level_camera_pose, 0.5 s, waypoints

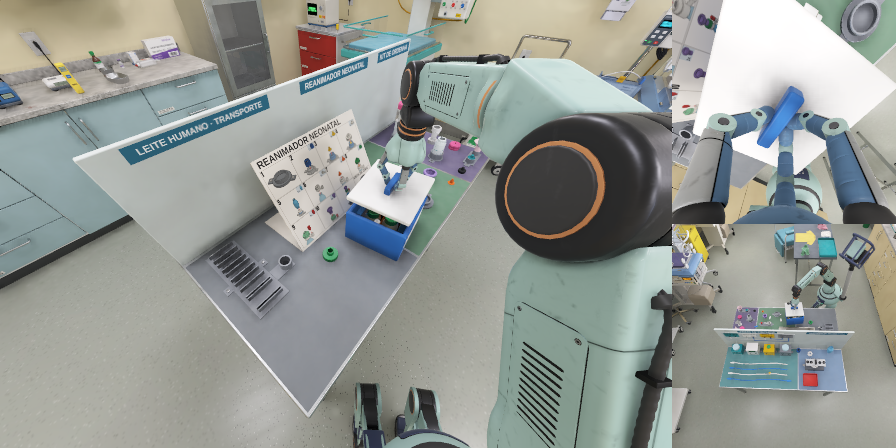R 165 400 487, -1 100 7, 85 4 -53, 11, tips 0 -21 146, 6 7 142, -7 7 143. Base. Head 5 50. Camera 600, 0 76 65, 100 0 0
R541600372499600507585504447011t500500500i500500500m500500500 B500500500 E500500

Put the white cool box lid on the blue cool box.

R541603372496600508585507448000t500522488i497485494m502486495
